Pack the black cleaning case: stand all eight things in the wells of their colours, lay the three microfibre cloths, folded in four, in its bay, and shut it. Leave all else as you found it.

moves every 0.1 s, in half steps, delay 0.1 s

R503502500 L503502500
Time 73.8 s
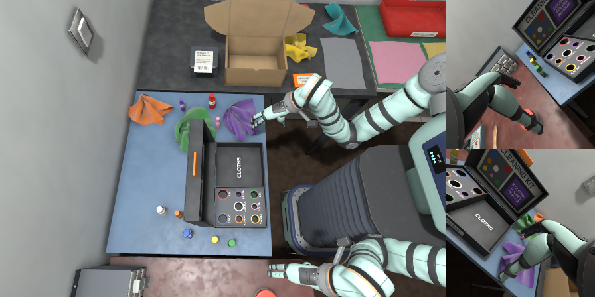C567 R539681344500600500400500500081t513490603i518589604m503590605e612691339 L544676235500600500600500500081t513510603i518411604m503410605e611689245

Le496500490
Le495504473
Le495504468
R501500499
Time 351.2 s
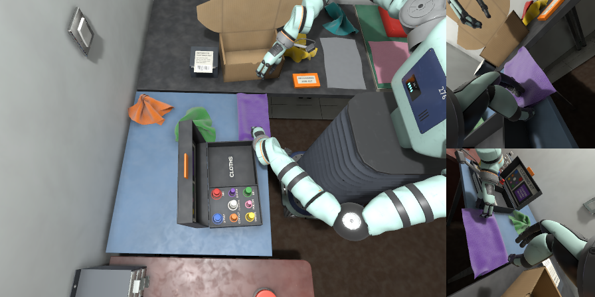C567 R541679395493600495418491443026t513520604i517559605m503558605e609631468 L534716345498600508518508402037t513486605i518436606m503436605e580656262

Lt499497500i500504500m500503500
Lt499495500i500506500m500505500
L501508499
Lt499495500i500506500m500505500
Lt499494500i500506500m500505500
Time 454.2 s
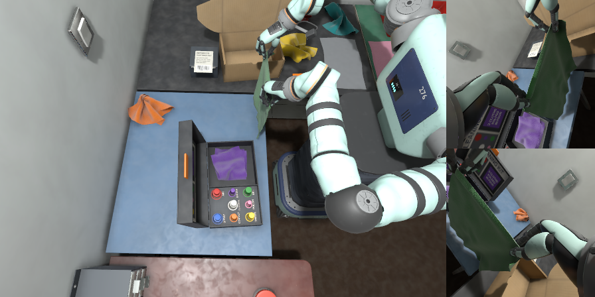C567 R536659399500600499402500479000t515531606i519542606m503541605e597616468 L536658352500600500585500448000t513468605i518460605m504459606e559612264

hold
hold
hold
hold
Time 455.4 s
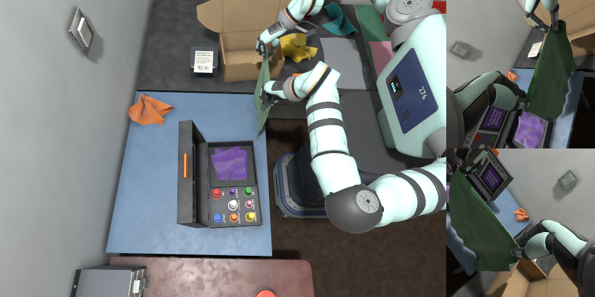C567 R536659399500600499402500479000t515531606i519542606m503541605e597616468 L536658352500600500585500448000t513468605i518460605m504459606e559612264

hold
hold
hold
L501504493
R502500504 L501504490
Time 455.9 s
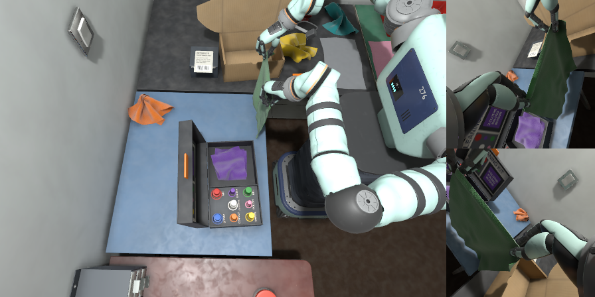C567 R536659399500600499402500479000t515531606i519542606m503541605e597616468 L536658352500600500585500448000t513468605i518460605m504459606e559612264

L503502489
L503502489
R503502503 L503502489
R501502501 L501502490
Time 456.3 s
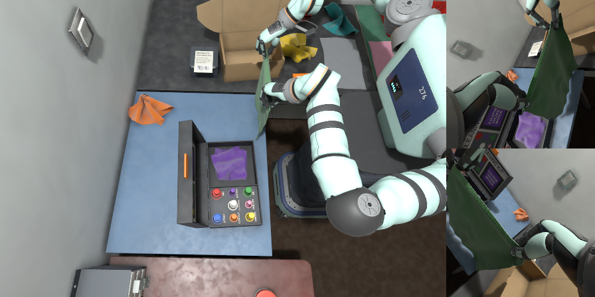C567 R536658399500600499402500479000t514531606i519541605m503541605e597615469 L536659350500600500585500448000t513468605i518460605m504459606e559612263

R501502501 L501502490
L501504490
R502500504 L503504489
L503502489
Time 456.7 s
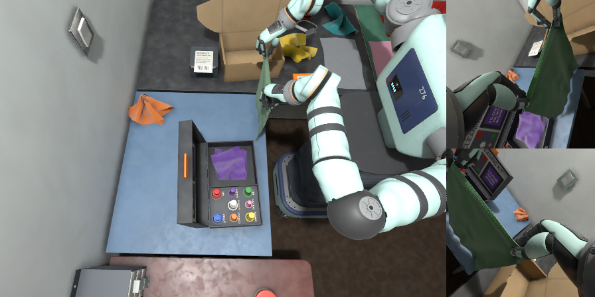C567 R536659399500600499402500479000t515531606i519542605m503541605e598615469 L536659349500600500585500448000t513468605i518460605m504459606e559612262

L503502489
R501502501 L503502489
R500502503
hold
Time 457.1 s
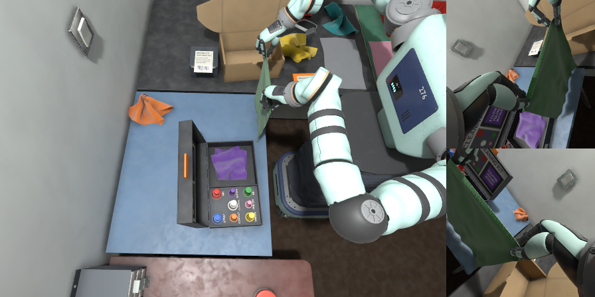C567 R536659400500600499402500479000t515531606i519542606m503541605e598615469 L536658348500600500585500448000t513468605i518460605m504459606e560612260

R503500500
hold
hold
hold
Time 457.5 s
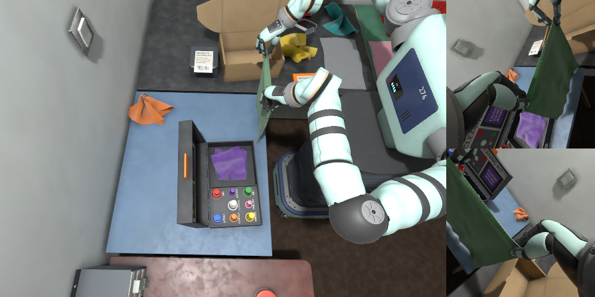C567 R536659400500600499402500479000t514531606i519542605m503541605e598615469 L536658347500600500585500448000t513468605i518460605m504459606e560612260

hold
hold
hold
hold
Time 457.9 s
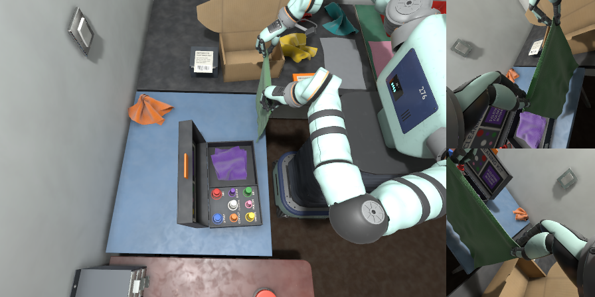C567 R536659400500600499402500479000t514531606i519542605m503541605e598615469 L536658347500600500585500448000t513468605i518460605m504459606e560612260

hold
hold
hold
hold
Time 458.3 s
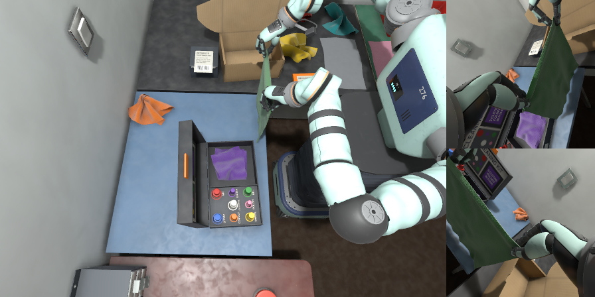C567 R536659400500600499402500479000t514531606i519542605m503541605e598615469 L536658347500600500585500448000t513468605i518460605m504459606e560612260

R501502496
Rt499510497i498492497m501498499
R501500496t500516494i498489495m501496498
Rt501522491i497485493m501494497
hold
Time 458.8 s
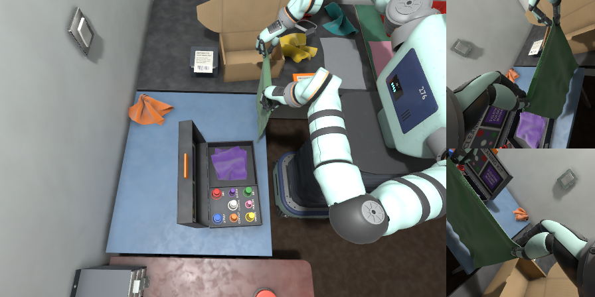C567 R536659400500600499402500480000t514532605i519541605m504540605e598615469 L536659347500600500585500448000t513468605i518460605m504459606e560612260

hold
Rt501521491
hold
hold
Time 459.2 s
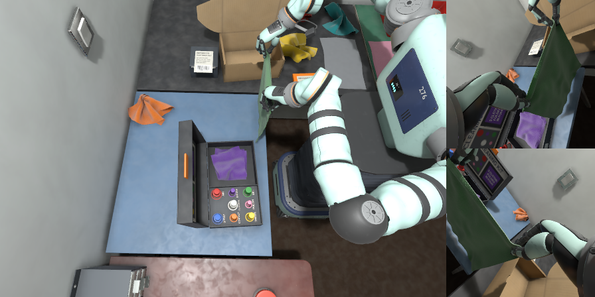C567 R536658400500600499402500479000t514533605i519540605m504539604e598615469 L536659347500600500585500448000t513468605i518460605m504459606e560612260

hold
hold
hold
hold
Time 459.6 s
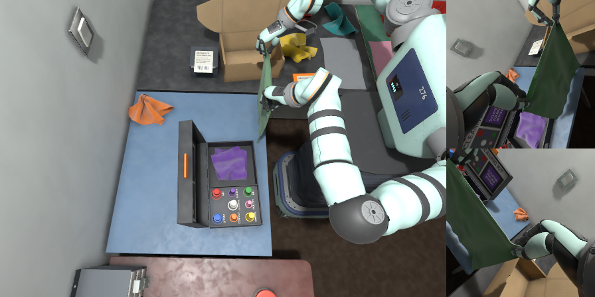C567 R536659400500600499402500479000t514533605i519540605m504539604e598615469 L536659347500600500585500448000t513468605i518460605m504459606e560612260

R507502498 L507502498
R516502498500504500500 L514502497
R525500499500508500500 L524502498
R534500499503512500500 L534502499500498500500
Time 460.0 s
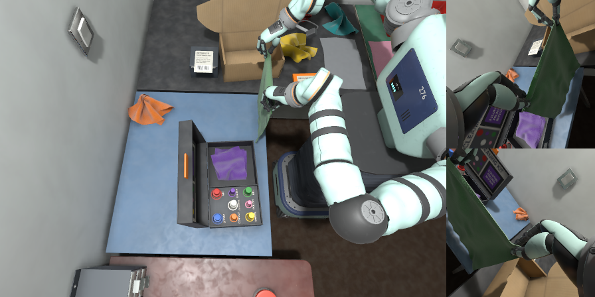C567 R537659400500600499402500481000t514533605i519540605m504539604e598615469 L537659347500600500585500448000t513468605i518460605m504459606e560612260

R541504498500514500500 L542504499500496500500
R541508498500514500500 L542508499
R535516498501512499500 L534516499500498500500
R525526497501510499500e494556503 L525526499
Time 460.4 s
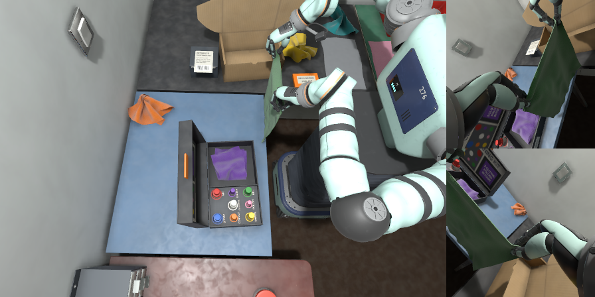C567 R544659400500600500401500489000t514533605i519540605m504539604e601613470 L544659347500600500586500449000t513468605i518460605m504459606e560611261

R514538497500508500500e494602503 L516536498
R507546501500506500500e498594496 L506544500
R503548500500506500500e498564493 L501548499
R497546497e498542493 L497546497
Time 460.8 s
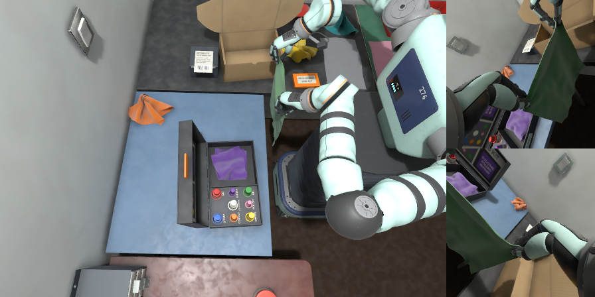C567 R549667400500600500400500497000t514533605i519540605m504539604e600629470 L549667348500600500587500450000t513468605i518460605m504459606e559615262

R491544497503504500500e493536490 L491546497
R486542497506504500500 L486544497
R477540498504504501500 L477540498e501522501
R472540498504504501500 L472538498
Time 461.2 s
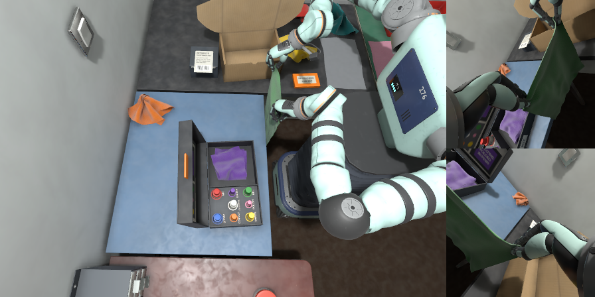C567 R547676400501600501400501500000t514533605i519540605m504539604e599638468 L547676348500600500586500450000t513468605i518460605m504459606e559623262

R469538498506502500500 L470536499
R469536498506502500500 L469536498
R469534498504502501500 L469536498
R469534498504502501500 L469536498
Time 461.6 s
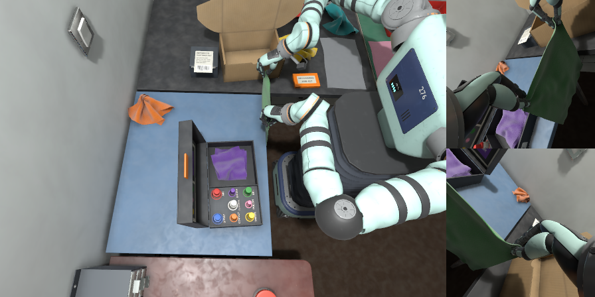C567 R539685400501600505400501503000t514533605i519540605m504539604e596645464 L539685348500600500586500450000t513468605i518460605m504459606e559629262

R470532499504504501500 L469532498
R469528498 L469528498501498501500
R469522498501502501500 L469522498
R469516498 L467516499500498500500
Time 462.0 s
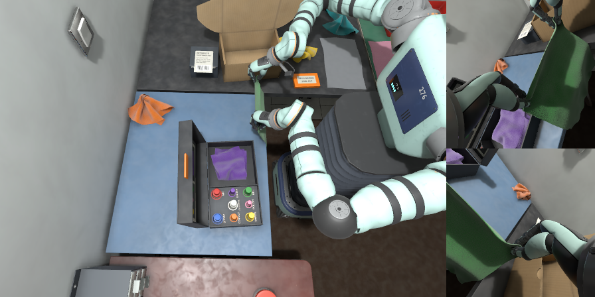C567 R532692400501600507400500505000t514533605i519541605m504539604e593650460 L532692348500600500587500450000t513468605i518460605m504459606e560633263

R467510499501500501500 L467510499500496500500
R467506499 L467506499
R467506499 L467506499500496503500
R467504499 L467506499
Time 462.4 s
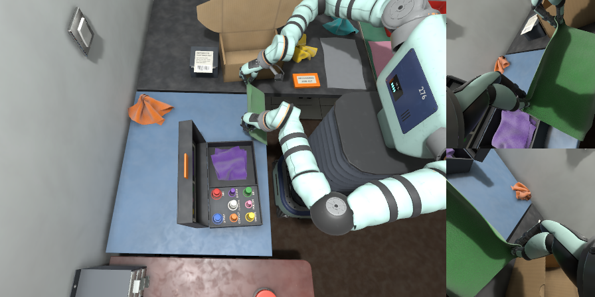C567 R524695400501600508400501505000t514533605i519541605m504539604e590652457 L524695348501600500588499452000t513468605i518460605m504459606e560635265

R466504498 L467506499500498500500
R467504499 L466504498500496500500
R467504499 L466504498
R467506499 L467504499501496501500
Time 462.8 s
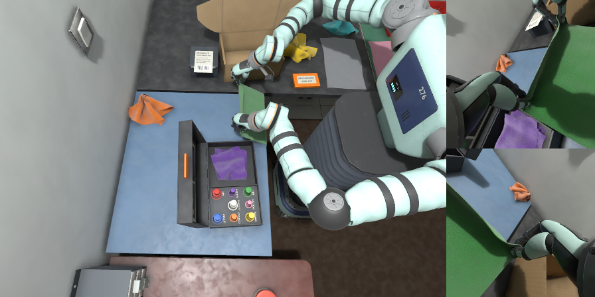C567 R517696400501600508400501505000t514533605i519541605m504539604e586653453 L517696348501600500589499454000t513468605i518460605m504459606e559635268

R467506499 L467506499
R469504498 L469506498501496501500e496496518
R472504498 L472504498
R476504499 L476502499499498501500
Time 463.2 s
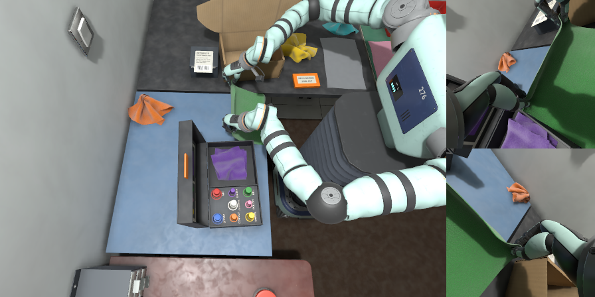C567 R508697400501600508400500505000t514533605i519541605m504539604e583653450 L508697348500600500590500457000t513468605i518460605m504459606e559635271

R483502500 L484504499
R490502499 L491504497
L497502497
L501500499
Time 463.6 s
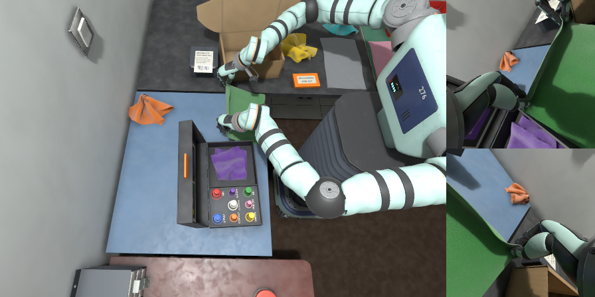C567 R504697400501600508400500505000t514533605i519541605m504539604e581653447 L504698348500600500590500457000t513468605i518460605m504459606e558635273

hold
hold
hold
hold
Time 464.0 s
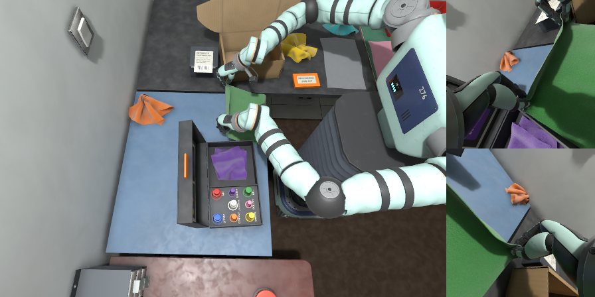C567 R504697400500600508400500505000t514533605i519541605m504539604e581653447 L504697348500600500591500457000t513468605i518460605m504459606e558635273

hold
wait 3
R499500499 L499500499
R496500499
R491500497 L494502500
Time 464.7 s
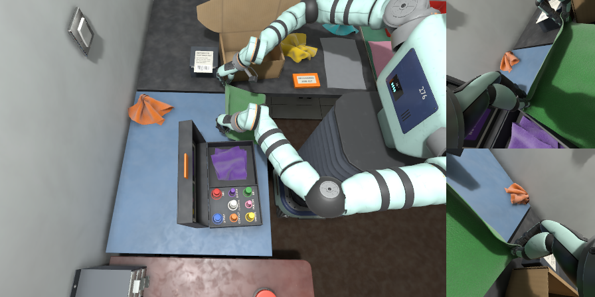C567 R503697400501600508400500505000t514533605i519541605m504539604e580653447 L503697347500600499591500458000t513468605i518460605m504459606e558635273

R487500499 L490502499
R483500500 L486500497
R483500498 L487500499
R499498499 L500498500
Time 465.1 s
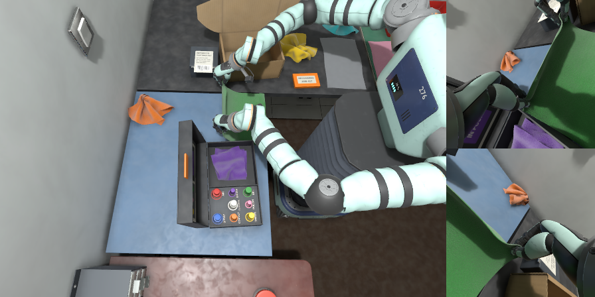C567 R499697400501600508400500505000t514533605i519541605m504539604e579653445 L500697347500600500591500458000t513468605i518460605m504459606e558636275

R517494500 L516494498
R528492499 L528492499
R537492499 L535492501
R538492501 L535492498
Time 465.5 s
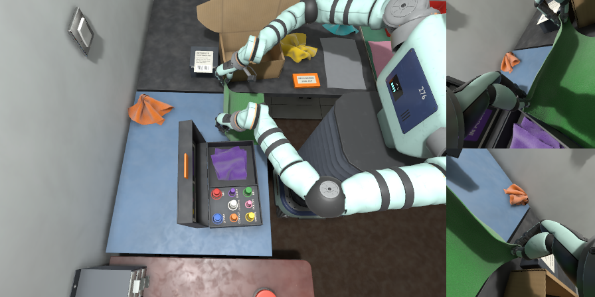C567 R503696400500600508400500505000t514533605i519541605m504539604e580653447 L504696348500600500590500457000t513468605i518460605m504459606e558635274

R538492498 L535492498
R538494498501500501500 L535494498
R537496499 L537496499501500501500
R538502501503500506500 L540502499503500506500
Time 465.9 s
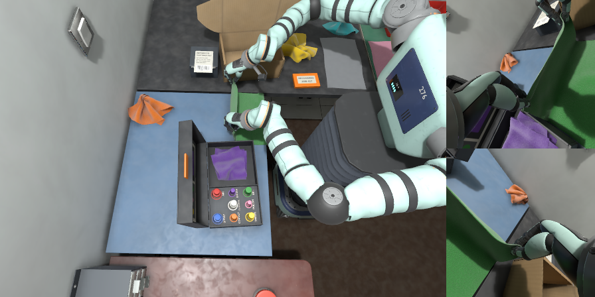C567 R510694400499600509400499505000t514533605i519540605m504539604e584653451 L510694348499600500591500458000t513468605i518460605m504459606e559634270

R541506498504500510500 L538506498506500508500
R541508498504502510500e517504514 L538508498506500508500e505510483
R538510498504502510500 L540510499504500510500e504512487
R532510498506500508500 L534510499503500508500e505514489
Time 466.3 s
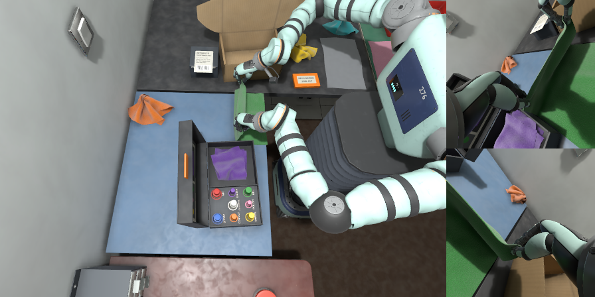C567 R519695400493599511400492505000t514533605i519540605m504539604e589654455 L518695348494600503590507458000t513468605i518460605m504459606e560636266

R528508499504500507500 L528510499504500507500e505514491
R520506500503500506500 L521508498503500506500e506510494
R513506498 L513504498
R507502498 L507502498
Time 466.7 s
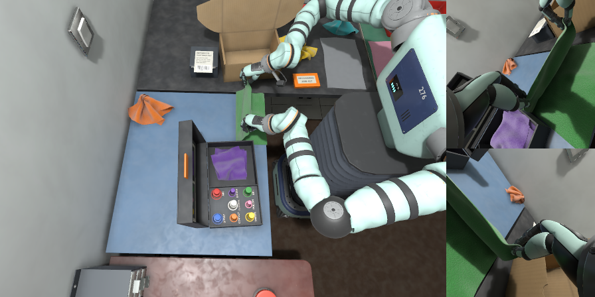C567 R525696400487598514401486505000t514533605i519540605m504539604e592656457 L525697348488599506590514458000t513468605i518460605m504459606e561640263

hold
hold
hold
hold
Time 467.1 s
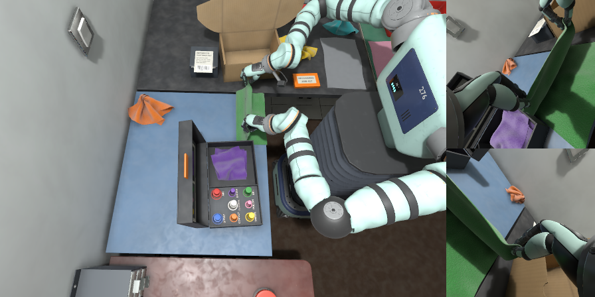C567 R525697400487598514401486505000t514533605i519540605m504539604e593656457 L525697348488599506590513458000t513468605i518460605m504459606e561640263

R501500499
R500500497
hold
hold
hold
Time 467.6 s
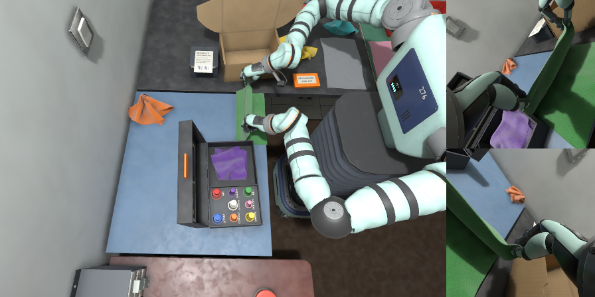C567 R525697400487598514401486505000t514533605i519540605m504539604e593656457 L525697348488599506590513458000t513468605i518460605m504459606e561640263

hold
hold
hold
R504504498501500501500 L504504498500500503500
R507506498502500504500 L507506498502500504500
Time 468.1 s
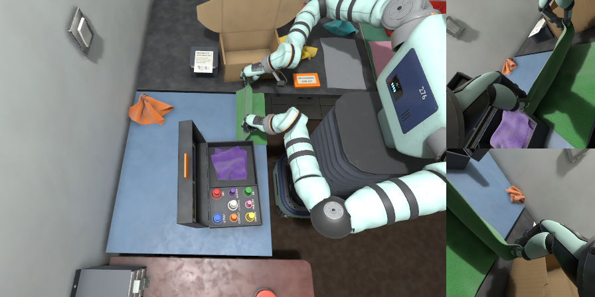C567 R525697400487598514401486505000t514533605i519540605m504539604e593656457 L525697348488599506590513458000t513468605i518460605m504459606e561640263

R513512498502502504500 L510510498502500507500
R517516500502502507500 L514516497503498511500
R520520497503502508500 L517522497505498513500
R523524497504502510500 L520522497503500514500
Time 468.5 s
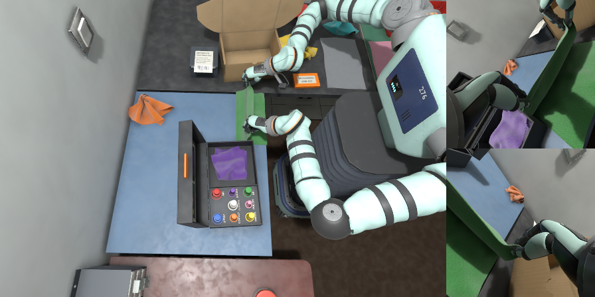C567 R526698400485598515402484505000t514533605i519540605m504539604e595658457 L526698348483598506589518458000t513468605i518460605m504459606e563644262

R523524497504502510500 L520524497503500514500
R521524498504502510500 L520526497505500513500
R518524498504502510500 L517526497505500513500
R517524497503502508500 L516524498503498511500
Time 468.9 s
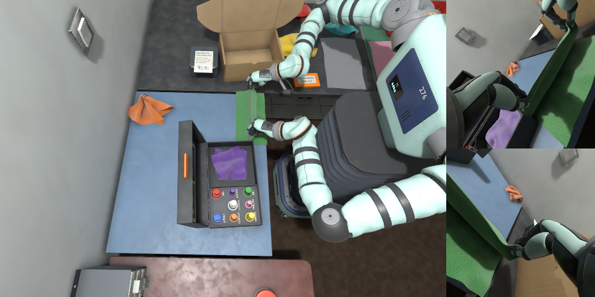C567 R531704400477595519403475506000t514533605i519540605m504539604e599663457 L530704348472596509587529459000t513468605i518461605m504459606e566651261

R515524495503502506500 L516524498502498510500
R514522497503502506500 L513524498503500508500e508516500
R514522497503502506500 L511522497503500508500e508514500
R514522497503502506500 L513520498503500508500e510518498
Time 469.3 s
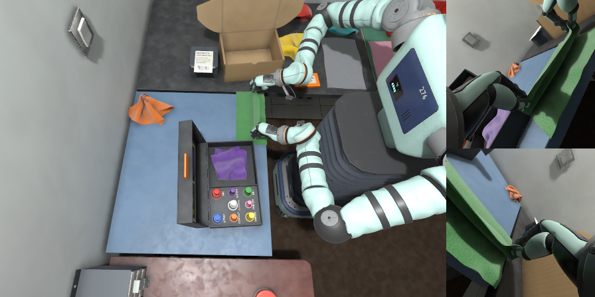C567 R534708399473594521405471507000t514533605i519540605m504539604e602667455 L533708348466593511585536461000t513468605i518461605m504459606e569657261

R511518497503502506500 L513520498503500506500e508516500
R508516497 L511516497503500506500
R507512498500500503500 L507512498
R506508500 L506508500500500503500
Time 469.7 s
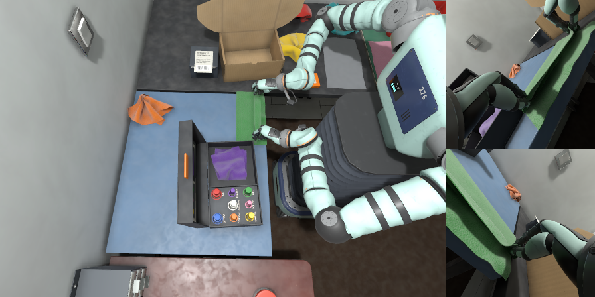C567 R536712399469592523406467508000t514533605i519540605m504539604e604670454 L535712347460591513582541462000t513468605i518461605m504459606e571661261

hold
R501502499 L501502499
hold
L501502499
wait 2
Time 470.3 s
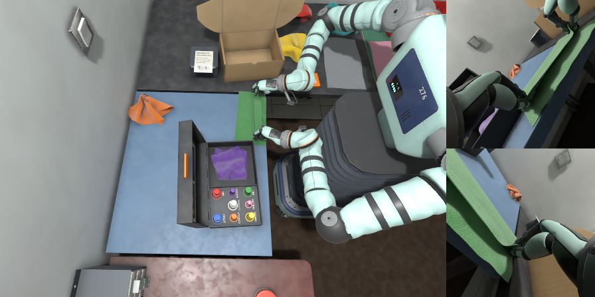C567 R536713399468592523406466508000t514533605i519540605m504539604e604670454 L535713347459590513582542462000t513468605i518461605m504459606e572662261

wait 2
R503502500 L504502498
R506502500
R507500498 L506500500
R507500498 L508500500
R507502498 L507502498
